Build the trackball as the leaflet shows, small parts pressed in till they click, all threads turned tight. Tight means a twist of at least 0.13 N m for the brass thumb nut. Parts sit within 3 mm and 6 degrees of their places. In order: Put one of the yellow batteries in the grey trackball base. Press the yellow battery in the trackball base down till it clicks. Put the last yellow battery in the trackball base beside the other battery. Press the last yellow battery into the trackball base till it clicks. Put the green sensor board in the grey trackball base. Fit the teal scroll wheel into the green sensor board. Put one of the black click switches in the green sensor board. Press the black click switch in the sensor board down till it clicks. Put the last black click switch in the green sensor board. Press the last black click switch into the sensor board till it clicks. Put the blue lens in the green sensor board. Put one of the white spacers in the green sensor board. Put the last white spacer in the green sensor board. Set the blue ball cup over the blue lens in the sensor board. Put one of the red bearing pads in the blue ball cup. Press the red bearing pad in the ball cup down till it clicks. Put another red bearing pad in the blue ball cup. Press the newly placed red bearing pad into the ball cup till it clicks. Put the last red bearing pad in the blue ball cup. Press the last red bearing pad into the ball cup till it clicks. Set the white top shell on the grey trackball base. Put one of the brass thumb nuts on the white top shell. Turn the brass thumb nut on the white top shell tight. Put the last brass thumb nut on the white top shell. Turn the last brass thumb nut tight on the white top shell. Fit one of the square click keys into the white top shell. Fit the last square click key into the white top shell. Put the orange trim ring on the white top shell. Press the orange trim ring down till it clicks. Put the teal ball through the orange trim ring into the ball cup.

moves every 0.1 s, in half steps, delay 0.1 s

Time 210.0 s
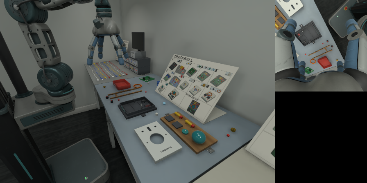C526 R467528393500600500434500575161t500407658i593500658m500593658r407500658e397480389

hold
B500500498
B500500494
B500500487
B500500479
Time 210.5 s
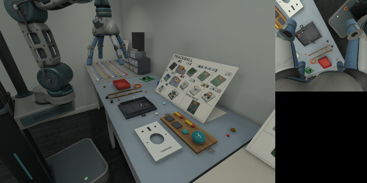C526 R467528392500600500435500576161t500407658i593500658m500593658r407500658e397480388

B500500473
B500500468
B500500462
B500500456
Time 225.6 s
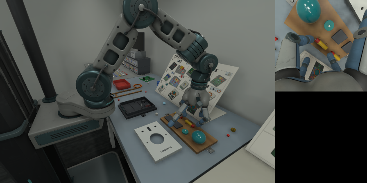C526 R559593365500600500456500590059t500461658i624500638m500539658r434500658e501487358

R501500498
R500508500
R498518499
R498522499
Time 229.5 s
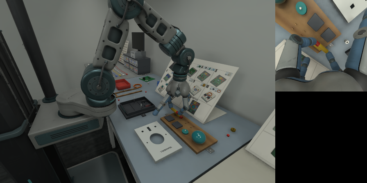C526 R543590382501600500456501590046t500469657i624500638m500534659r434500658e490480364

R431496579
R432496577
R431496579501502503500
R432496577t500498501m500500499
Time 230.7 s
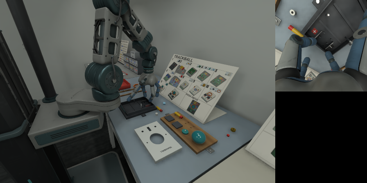C526 R513592416500600500457500590042t500470657i624500638m500531657r434500658e478476378

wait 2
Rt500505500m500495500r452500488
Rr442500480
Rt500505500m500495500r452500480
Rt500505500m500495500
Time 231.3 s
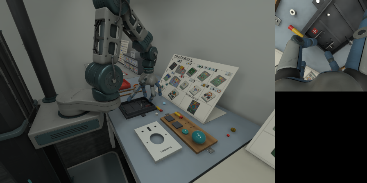C526 R513592416500600500457500590035t500473657i624500638m500527657r398500652e478476378

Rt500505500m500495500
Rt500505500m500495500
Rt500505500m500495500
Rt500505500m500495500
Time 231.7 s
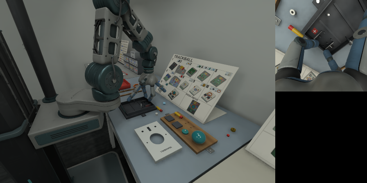C526 R513592416500600500457500590024t500479657i624500638m500522657r376500638e478476378

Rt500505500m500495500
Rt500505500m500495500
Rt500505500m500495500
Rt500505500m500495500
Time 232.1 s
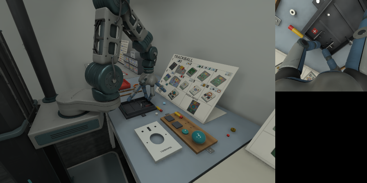C526 R513592416500600500457500590012t500486658i624500638m500516658r376500638e478476378

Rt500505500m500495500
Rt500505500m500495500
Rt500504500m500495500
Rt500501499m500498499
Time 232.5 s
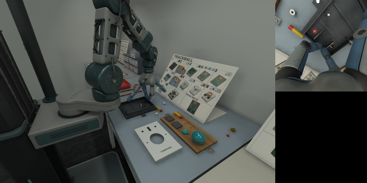C526 R513592416500600500457500590000t500492658i624500638m500510658r376500638e478476378

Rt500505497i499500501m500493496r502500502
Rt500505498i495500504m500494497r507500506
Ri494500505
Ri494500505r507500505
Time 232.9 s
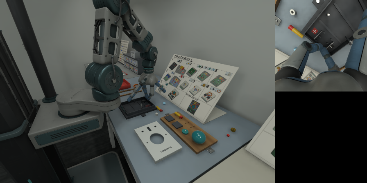C526 R513592416500600500457500590000t500494657i621500641m500509658r380500642e478476378

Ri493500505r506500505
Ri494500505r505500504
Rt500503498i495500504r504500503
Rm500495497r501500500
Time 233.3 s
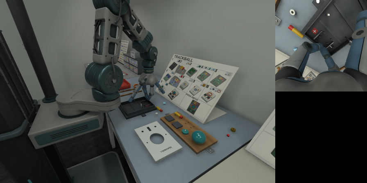C526 R513592416500600500457500590000t500494658i614500647m500509658r387500647e478476378

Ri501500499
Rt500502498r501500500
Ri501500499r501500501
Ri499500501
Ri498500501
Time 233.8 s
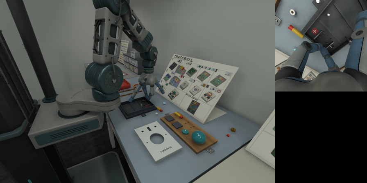C526 R513592416500600500457500590000t500493657i614500647m500509657r388500648e478476378

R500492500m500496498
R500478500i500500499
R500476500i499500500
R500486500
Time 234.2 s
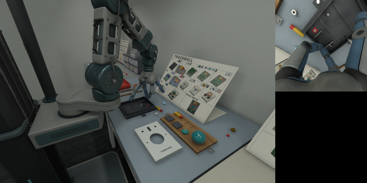C526 R513589416500600500457500590000t500493657i612500647m500509657r389500648e477476377

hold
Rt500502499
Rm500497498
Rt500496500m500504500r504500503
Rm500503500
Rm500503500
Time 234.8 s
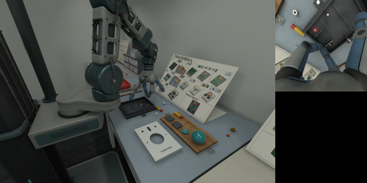C526 R513588416500600500457500590000t500492657i611500648m500509657r389500649e476475376

Rt500497500m500503500r500500499
Rt500497500r498500499
Rt500497500m500502500r500500499
Rm500502500r502500501
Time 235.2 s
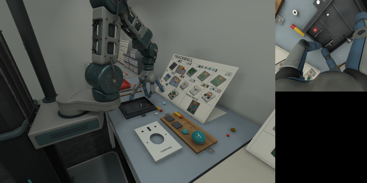C526 R513588416500600500457500590007t500488657i611500648m500513657r391500650e476476376

Rt500498500m500502500r501500500
Rt500498500m500502500r503500502
Rt500498500m500502500r504500502
Rt500498500m500502500
Rt500498500m500502500
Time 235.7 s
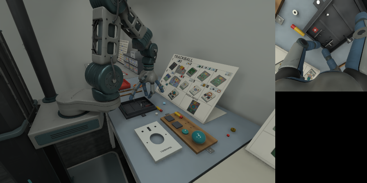C526 R513588416500600500457500590013t500484657i611500648m500516657r395500652e476476376

Rt500498500m500502500r503500501
R504494497t500485500m500508499r507500503
R509484491t500485500r508500503
R525488475500498500500t500483500m500508499r508500503
R546508456t500489501m500510501r507500502
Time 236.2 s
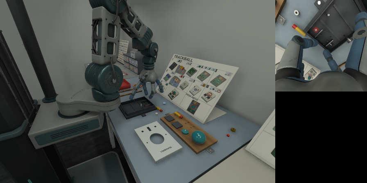C526 R514586415500600500457500590032t500472657i611500648m500522656r402500655e475475375

R559526443500496500500m500512501r507500502
R563532441m500512501r506500501
R550532452r505500501
R530534473501498498500
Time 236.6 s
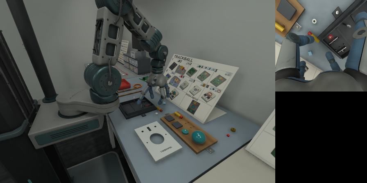C526 R525590404499600500455500589055t500461658i611500648m500535657r410500657e482477373

R510528489r501500500
R502512496
hold
R500500500
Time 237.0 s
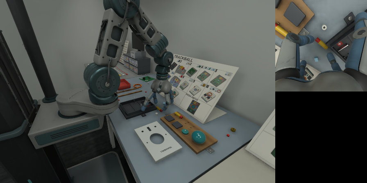C526 R529596401500600500454499589059t500461658i611500648m500539657r413500658e486479373

hold
R499506502
R499516502498502499500
R499522502
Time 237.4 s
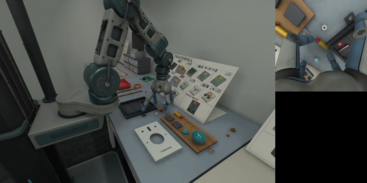C526 R529597401500600500454500589059t500461658i611500648m500539657r413500657e487479374

R499522502
R498518499
hold
hold
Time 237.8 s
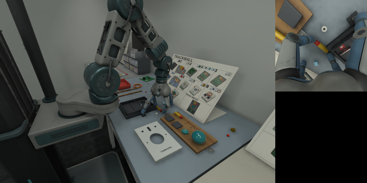C526 R529601401500600500455500589059t500461658i611500648m500539657r413500657e489481376

hold
Rt500504500m500498500
hold
Rt500504500
Rt500504500m500498501
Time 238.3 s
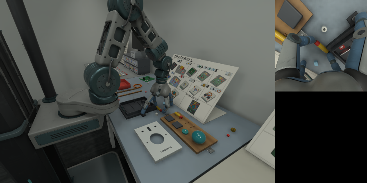C526 R529601401500600500455500589055t500464658i611500648m500538657r413500657e489481376

Rt500504500
Rt500504500
Rm500497500
hold
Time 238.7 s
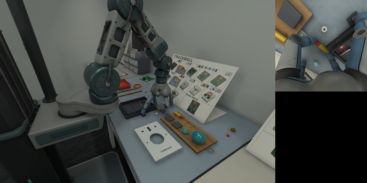C526 R529601401500600500455500589049t500469658i611500648m500536658r413500657e489481376

Rt500502499m500496499
Rt500501499m500495499
hold
Rt500501499
Rm500495499
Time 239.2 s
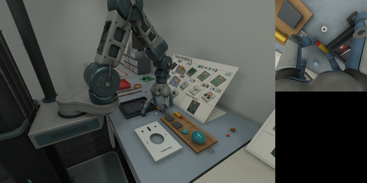C526 R529601401500600500455500589047t500468658i611500648m500534658r413500657e489481376

R500498500t500503499
R500496500
R500492500
R500490500
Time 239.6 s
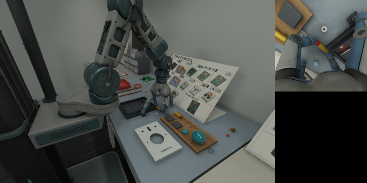C526 R529601401500600500455500589046t500468657i611500648m500533658r413500657e489481376

R500486500
R500486500
hold
hold
